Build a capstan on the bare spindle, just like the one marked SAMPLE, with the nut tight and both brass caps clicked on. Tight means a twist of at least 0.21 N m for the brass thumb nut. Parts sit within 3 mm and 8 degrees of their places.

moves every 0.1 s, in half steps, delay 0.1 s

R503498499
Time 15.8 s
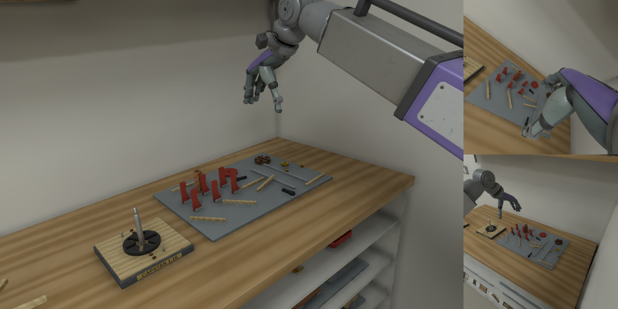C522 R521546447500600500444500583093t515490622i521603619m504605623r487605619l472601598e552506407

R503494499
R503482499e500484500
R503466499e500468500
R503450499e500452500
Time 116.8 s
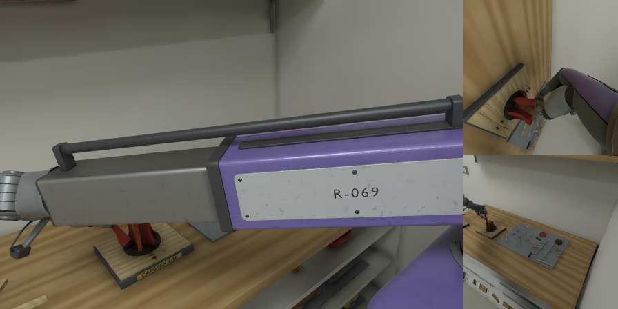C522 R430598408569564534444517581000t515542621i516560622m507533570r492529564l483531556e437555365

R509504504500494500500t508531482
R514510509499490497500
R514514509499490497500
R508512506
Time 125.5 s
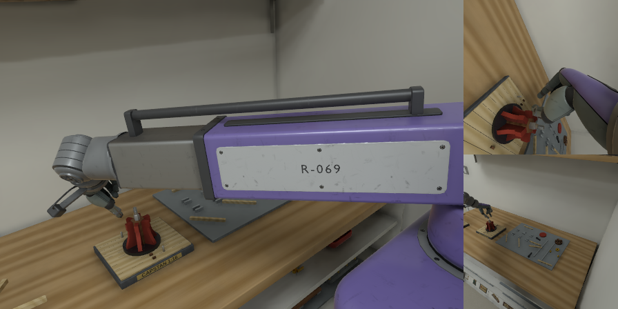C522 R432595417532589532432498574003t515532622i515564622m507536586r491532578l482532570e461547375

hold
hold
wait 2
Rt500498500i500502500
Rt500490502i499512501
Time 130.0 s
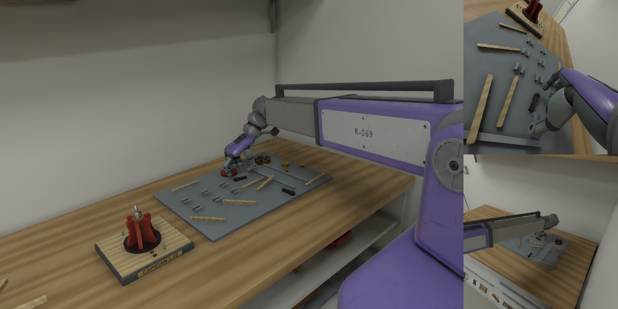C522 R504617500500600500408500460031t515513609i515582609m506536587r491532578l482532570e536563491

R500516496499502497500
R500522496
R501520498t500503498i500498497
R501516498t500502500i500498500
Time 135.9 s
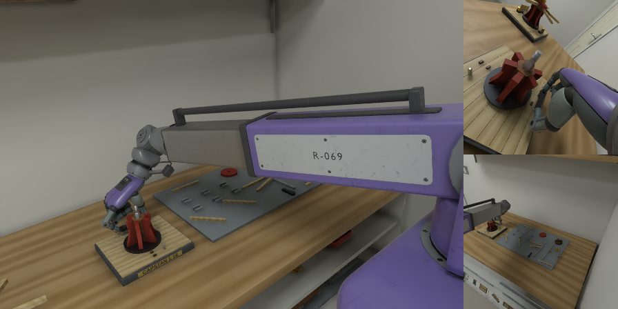C522 R432616429499600499424499435019t515520605i516576605m506532573r492529566l483531558e470562434

hold
hold
R502504501
R502512501t500503499i501497499
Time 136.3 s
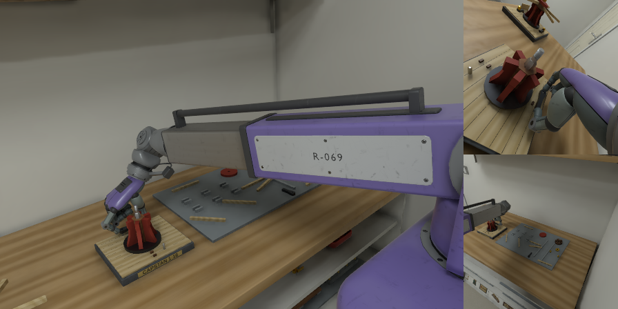C522 R432617429499600499424499435019t515520605i516576605m506532573r492529566l483531558e470562434

R502512501t500501500i500499500r500500499
R503506499t500499500i500501500r500500499l500500499
Rr499500500l499500500
Ri500501500r499500500l500500501
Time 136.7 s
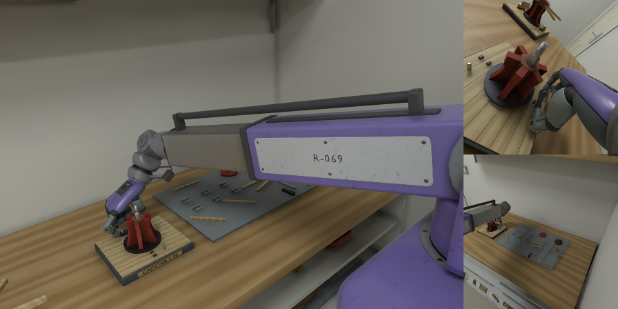C522 R432619429499600500424499435020t515520606i516577605m506532573r492529566l483531558e470564434

Rt500499501r501500500l501500501
Rt499496502i499503502r501500500l501500500
Rt499493502i499504504
Rt498493503i499503503
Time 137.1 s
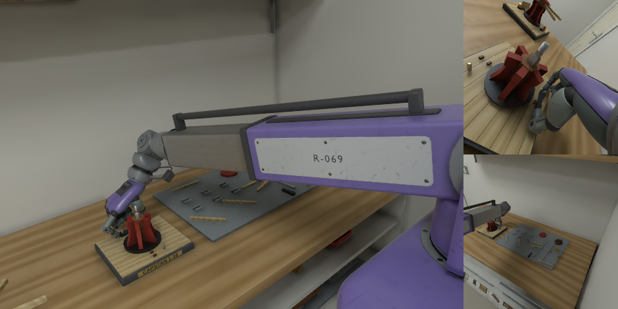C522 R432619429499600500424499435022t515519606i516579606m506532573r493529566l483531558e470564434

Rt499494502
R504492502t499494503i499502502m500501504r499500503l500500502
R506476505t500494503i499502502m500502508r499500505l500501505
R526464521501512503500t501496502i500501501m500503509r499502509l500500507
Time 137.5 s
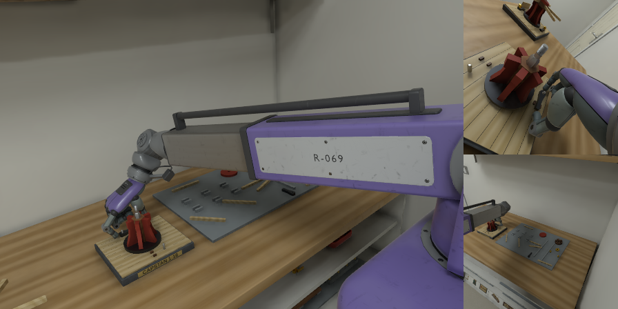C522 R432618429499600500424499435029t514513608i515582609m506533574r493529567l483531558e470564434

R560460546506528505500t501501499m500502508l500501508
R591470566510542507500t501503498i500499499m500502506r499502505l499501505
R607486578513548506500r500501503l499502504
R614498581513550506500l500501502
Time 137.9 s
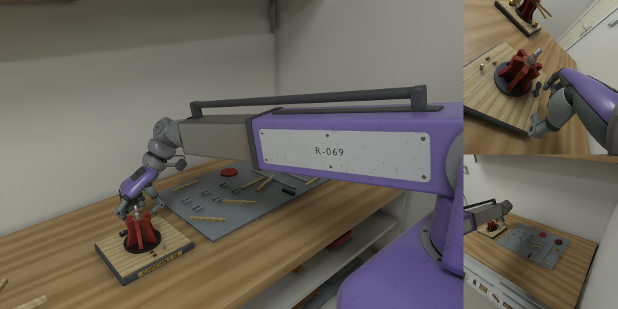C522 R442612437496600503415499448033t515511609i515582610m506535585r491531576l482531567e483558435

R617502580514550504500r500500501l500500503
R621502578514550502500l500500502
R620502573514548502500
R624502570513548500500
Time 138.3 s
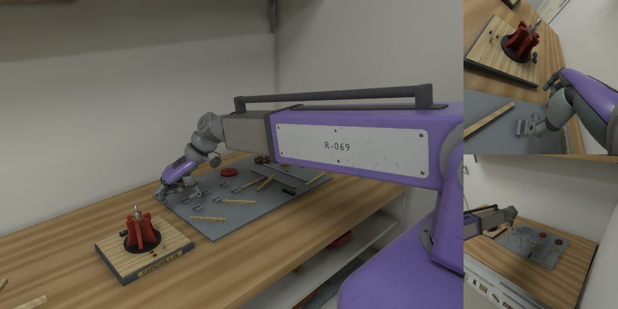C522 R464612454496599513402499480031t515513608i515582609m506536586r491531578l482532570e508558436

R625502569514548498500
R626502565514548498500
R626504561515548496500
R630504558513548495500
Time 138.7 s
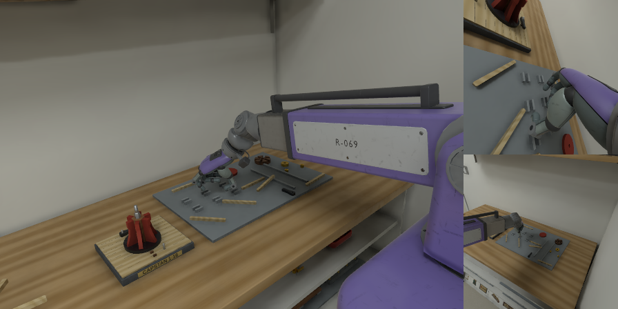C522 R489612468501598522401498512031t515513608i515582609m506536586r491531578l482532570e528558435

R629504555513548495500
R633502550512548492500
R633502546513546491500
R633502542511546490500
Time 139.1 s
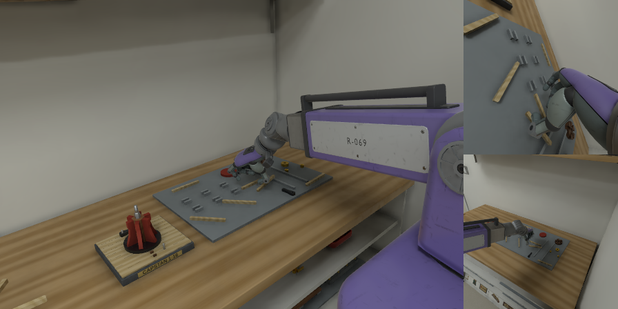C522 R515613479512595528410499544031t515513608i515582609m506536586r491531578l482532570e544559433

R630504538511546490500
R614506530509540491500
R586508520506530492500
R552506511504518495500
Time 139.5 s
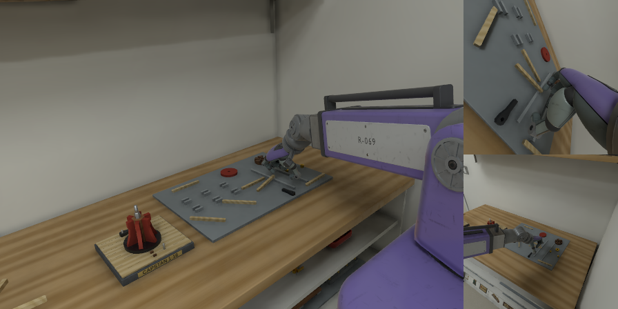C522 R540614486525593528427499568031t515513608i515582609m506536586r491531578l482532570e556561432

R522504506502508496500
hold
hold
R501498498
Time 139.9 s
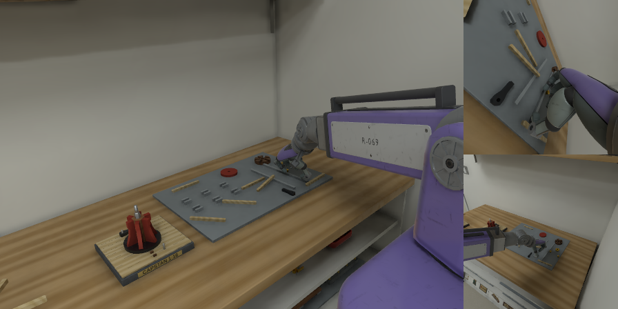C522 R547615488529592527433500574031t515513608i515582609m506536586r491531578l482532570e559562432

hold
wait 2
R498500499
hold
hold
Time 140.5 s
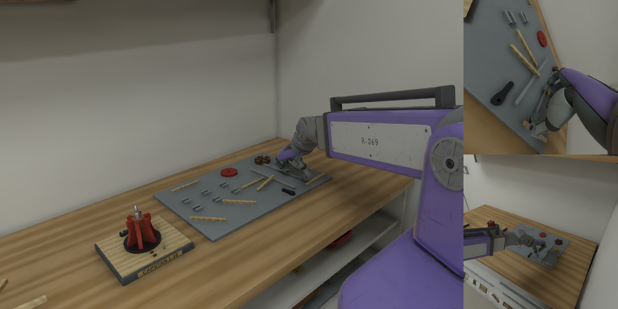C522 R547615488530592527433500574031t515513608i515582609m506536586r491531578l482532570e559562432

hold
B498503500
B491513500
B484524499
B480530499
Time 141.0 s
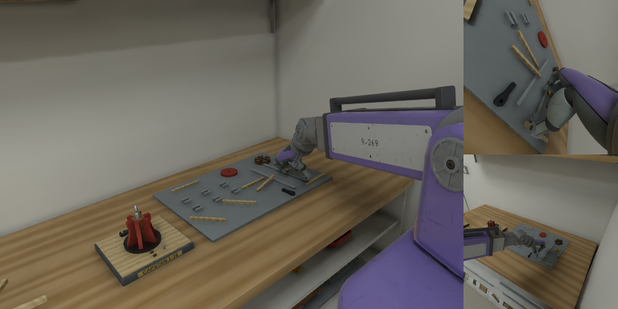C522 R546616486530592527433500574031t515513608i515582609m506536586r491531578l482532570e558562430

B481529499
B486520500
hold
hold
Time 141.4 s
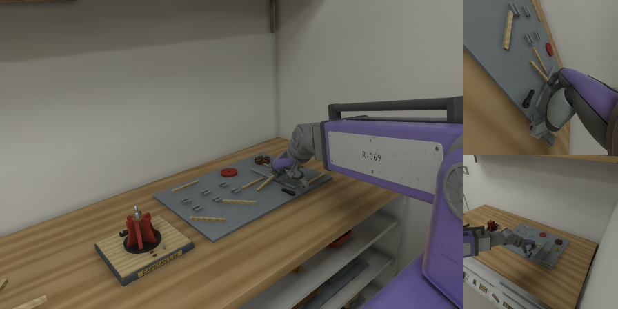C522 R541615472530591527433500574031t515513608i515582609m506536586r491531578l482532570e554562417

hold
hold
hold
hold
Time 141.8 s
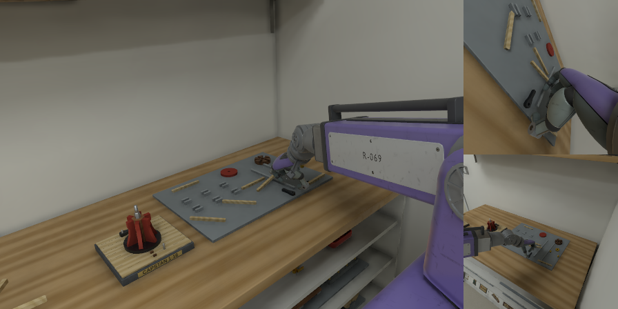C522 R542615472530592527433500574031t515513608i515582609m506536586r491531578l482532570e553562417

hold
R498504499
R498506499
R498504499
hold
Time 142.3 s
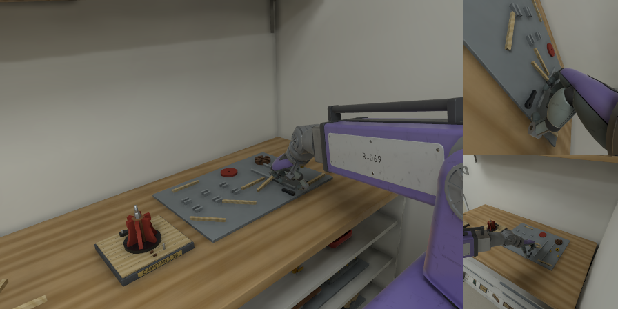C522 R541616472530592527433500574031t515513608i515582609m506536586r491531578l482532570e553562417

R501500498
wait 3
R500508500
R502518501
R502524501
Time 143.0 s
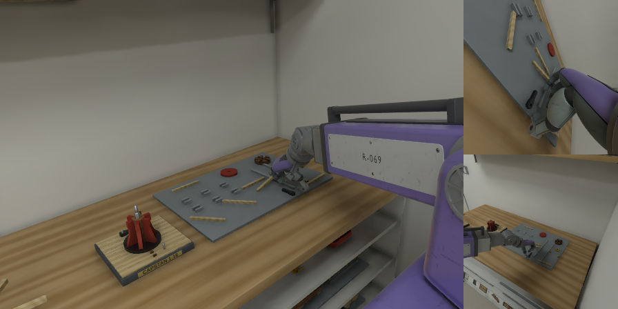C522 R541617472530592527433500574031t515513608i515582609m506536586r491531578l482532570e553563417

R502522501t501503499i501499498
R500516500i500498500
R500512500t501505499i501495499m500499497r500499497l501500498
R501508498t500501499i500499498m500500501r500500499l500500501
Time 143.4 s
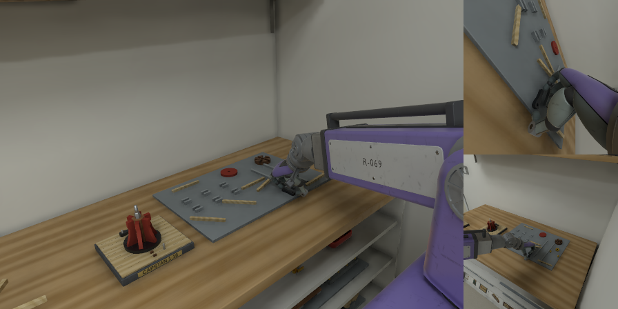C522 R541621472530592527433500574029t515515608i516581608m506536586r491531578l482532570e553567417

Rt500502499i500497498m499500500r500500499l501500500
Rt501504499i501495498m500499496r500499496l501499497
Ri501494498m500498496
R502496501t502504500m501498496r500499496l501499496
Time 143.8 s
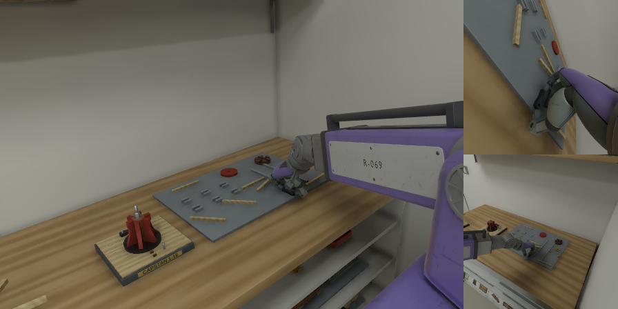C522 R541622472530591528433499574025t515518606i516579606m506536585r491531577l482532568e553567417

R502484501t502505499i501495498m500499496r500499496l501500496
R500472500501500498500t501505499m500499496r500499496l501500496
R501466498m500499496r500499496l501500496
R501472498m500499496r500499496l501500497
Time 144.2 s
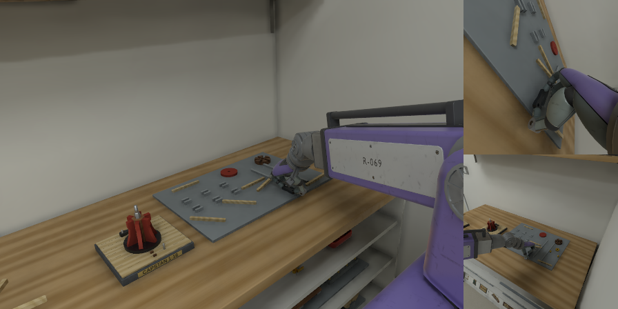C522 R541619472530591527433500574020t517520606i517576605m506534579r492529572l483531563e553565417

Rm500499496r500500496
Rm500500496
R500498500
Rr500500497
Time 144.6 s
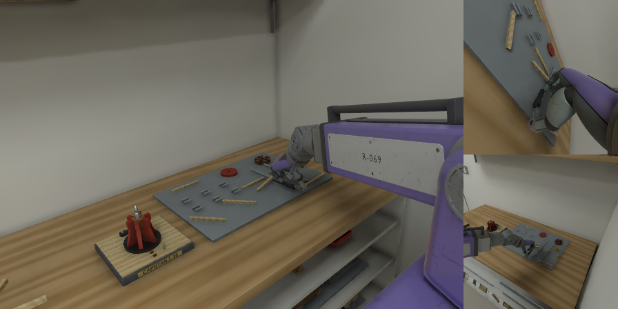C522 R541616472530591527433500574019t516520606i517576605m507533573r492529568l483531559e553562416

R498498499
R488494492500494500500
R471492482500488500500
R443490467500476500500
R418492453500468500500
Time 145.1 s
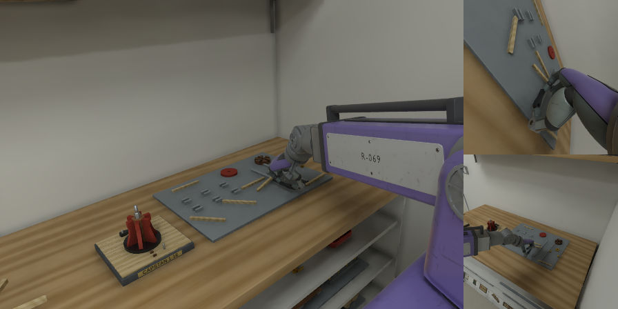C522 R539615471529591529430500571019t516520606i517576605m507533573r492529567l483531559e552562415

R407494444499462502500
R408496442499462502500
R429498454497468501500
R454498470498478499500
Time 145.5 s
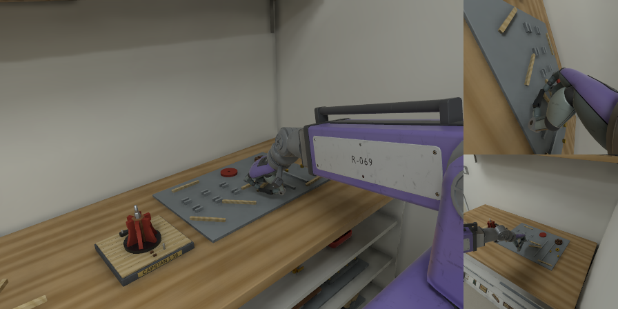C522 R521614461522591535415500553019t516520606i517576605m507533573r492529567l483531559e544561409

R476498485499488502500t499504499
hold
hold
hold
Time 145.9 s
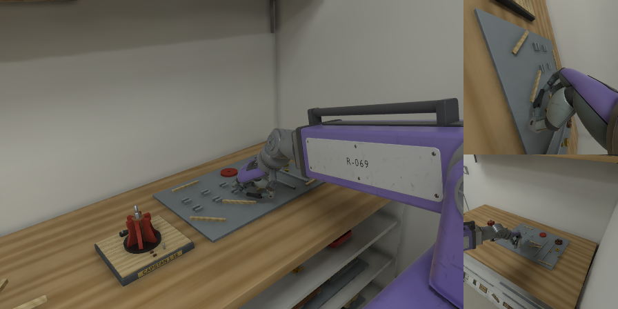C522 R515614457519591537410501544019t516520606i517576605m507533573r492529567l483531559e541560407

B502496500
B509486500
B517474500
B521468500
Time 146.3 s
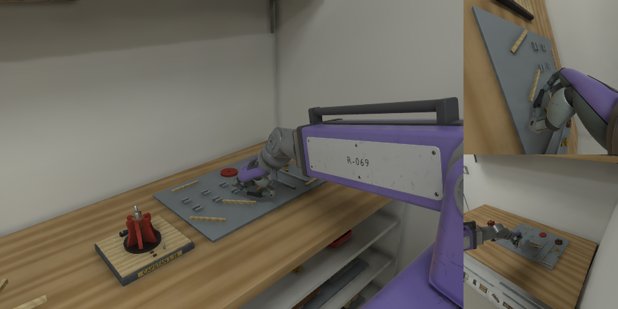C522 R516613459518591537410500544019t515520606i517576605m507533573r492529567l483531559e542560410

B518472500
B511483500
hold
hold
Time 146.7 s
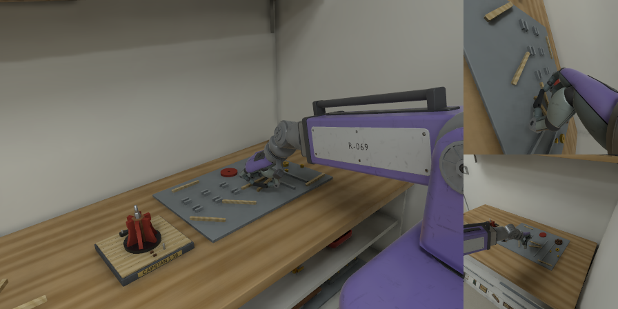C522 R521614473518592536410500544019t515520606i517576605m507533573r492529567l483531559e547560422

hold
hold
hold
hold
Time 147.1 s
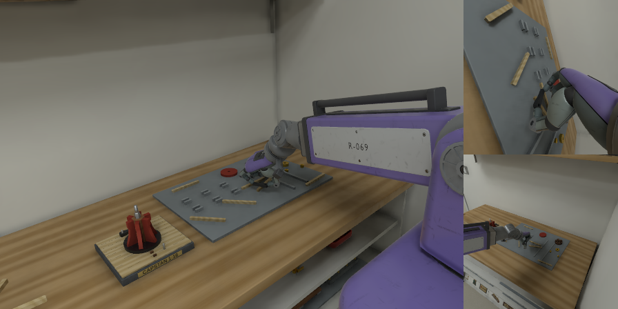C522 R520614472518591536410500544019t515520606i517576605m507533573r492529567l483531559e547560422

R499498497
R485496489500494500500
R469494477500486500500
R438492458500472500500
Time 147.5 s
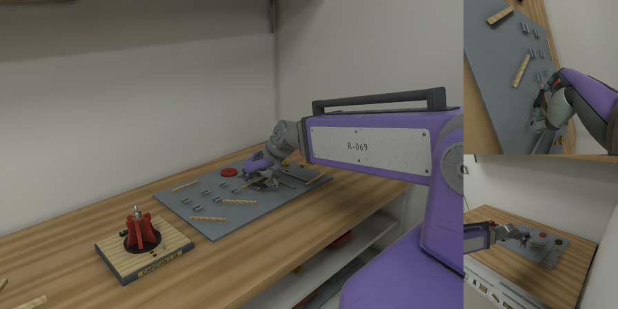C522 R518614471517591537409500542019t515520606i517576605m507533573r492529567l483531559e546560422

R414488443500462500500
R398486429500454500500
R396486424499452502500
R399486418497452501500
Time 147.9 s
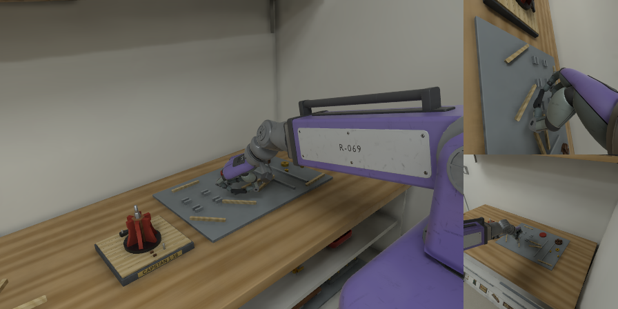C522 R501612460508591540401501517019t515520606i517576605m507533573r492529567l483531559e538559417

R402486416497452501500
R408486409499452502500
R410486404499452502500
R414486399497452501500
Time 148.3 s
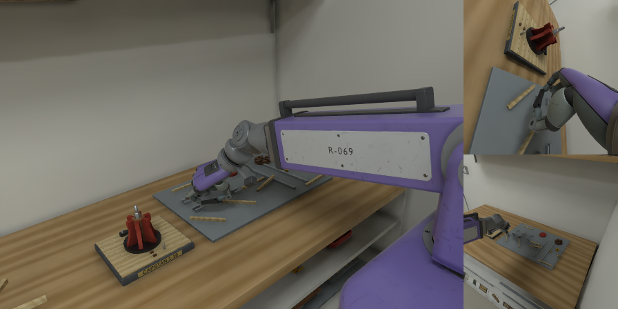C522 R481609442495591541401502485019t515520606i517576605m507533573r492529567l483531559e527557411

R420486397497452501500
R422488396497452501500
R423490399497452501500
R435506415499458502500
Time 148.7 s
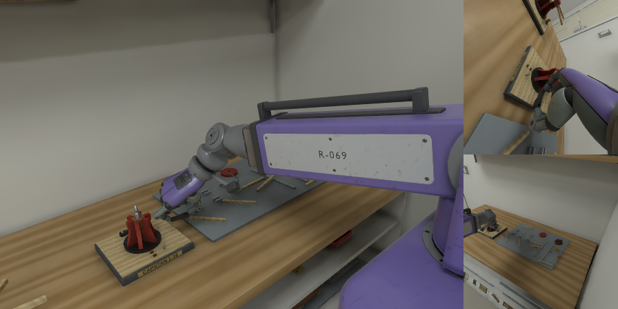C522 R465607422483591537411502454019t515520606i517576605m507533573r492529567l483531559e515554403

R448524430499466502500
R470532455497480501500
R484528477497490501500
R495516491
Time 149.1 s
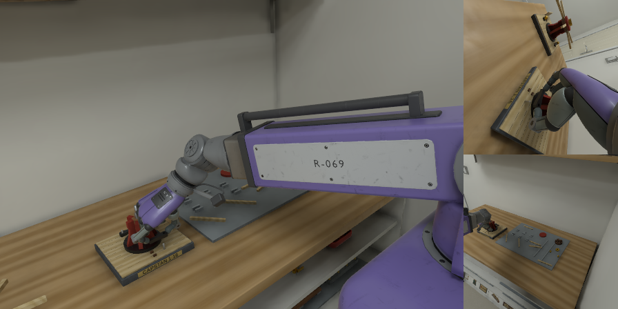C522 R455611410476591533422502438019t515520606i517576605m507533573r492529567l483531559e506557398

hold
hold
hold
R502498501500498500500
hold
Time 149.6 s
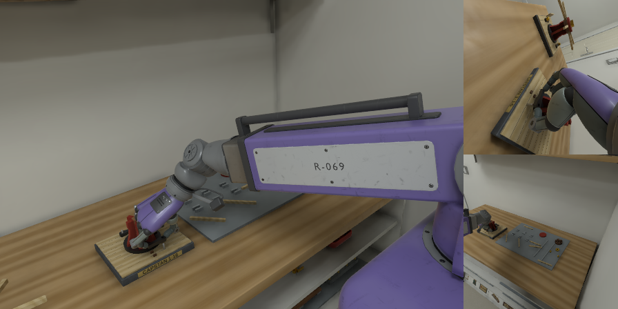C522 R454613409476591532422502437019t515520606i517576605m507533573r492529567l483531559e505559397

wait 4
R504498502
hold
hold
hold
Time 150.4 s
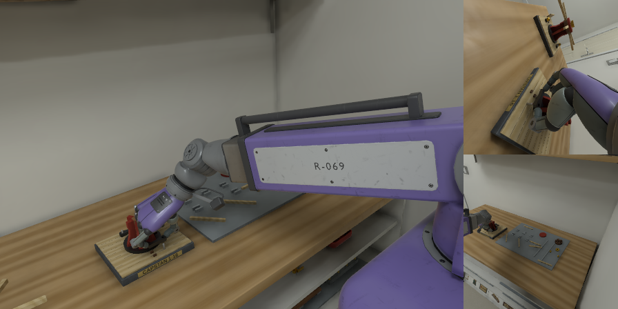C522 R455613409476591532423502436019t515520606i517576605m507533573r492529567l483531559e505559398

R503502499497502501500
R501506498495504502500
R502510501497504503500
R502510501
R502508501
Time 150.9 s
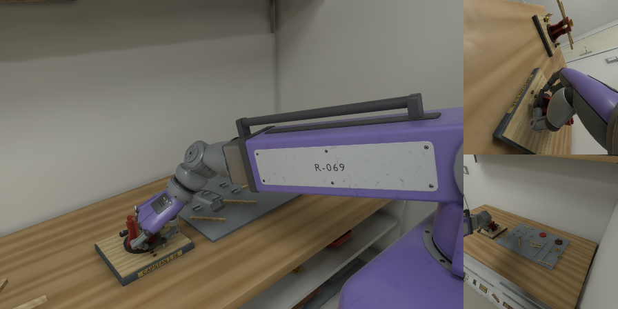C522 R454614409475592531422500438019t515520606i517576605m507533573r492529567l483531559e505561398

R501508498
hold
R502502501
hold
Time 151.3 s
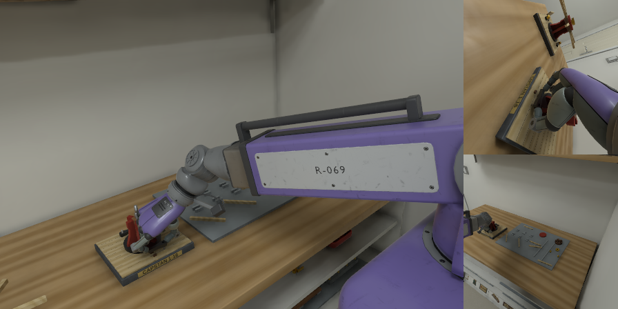C522 R454616409475592531422500438019t515521606i517576605m507533573r492529567l483531559e505562398

hold
hold
R503506499
R503512499t501503499i501497500
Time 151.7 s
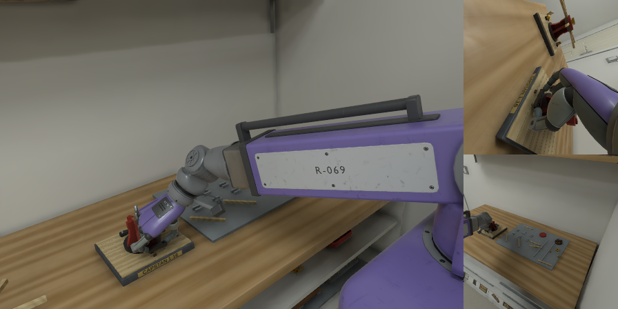C522 R454616409475592531422500438019t515521606i517576605m507533573r492529567l483531559e505562398

R502512501t500501500i500499500r500500499l501500500
R502506501t500499500i500501500r500500499l499500500
Rr499500500l500500501
Rt500499501i500501500r499500500l500500501
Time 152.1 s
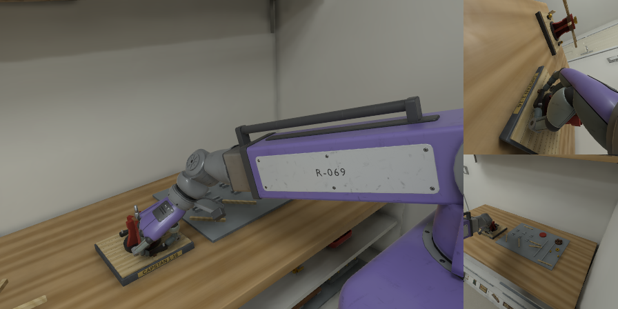C522 R454618409475592531422499438020t515520606i517577605m507533573r492529567l483531558e505564398

Rr501500500l501500500
Rt499496501i499503503r501500500
Rt499496501i499503504
Rt498496501
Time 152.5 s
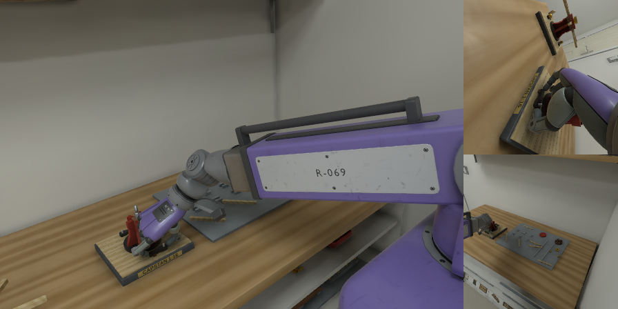C522 R454618409475592531422499438023t515518607i516579606m507533573r493529567l483531559e505564398

Rt499498501
R501492503t502504498i500497497m500503514r499503511l499502512
R501474503t503508497i501494497
R510450516498506499500t503510496i501491497r499502508
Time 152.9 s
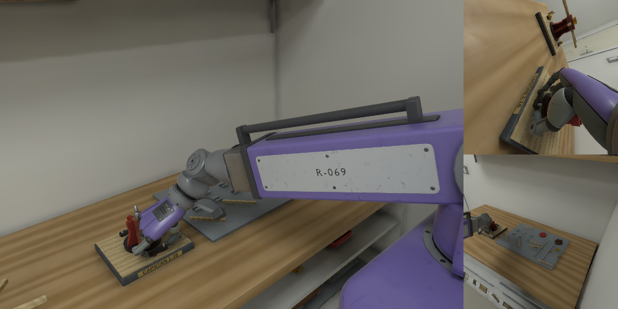C522 R455618409475592531422499438026t514516607i516580608m507533576r493529570l483531561e505564398

R528426539496518498500t502510498
R547432570495530497500t501503499i501495500
R563460597491540496500t501502500i501495500l500500501
R573492610491548496500
